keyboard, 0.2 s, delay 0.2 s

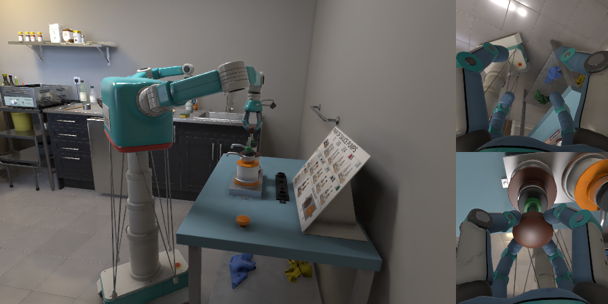R 121 247 1198, 0 100 0, -86 0 -51, 35, tips 0 -24 121, 25 0 121, 0 25 122, -24 0 122. L -259 218 1815, 0 100 0, 50 0 86, 70, tips 0 42 123, 41 0 123, 0 -41 123, -42 0 123. Base. Camera 500, 1 29 96, 100 -4 0

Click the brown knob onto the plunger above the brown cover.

R> r1 z6 thumb 0 -3 0 index 4 0 1 middle 0 3 1 ring -4 0 1
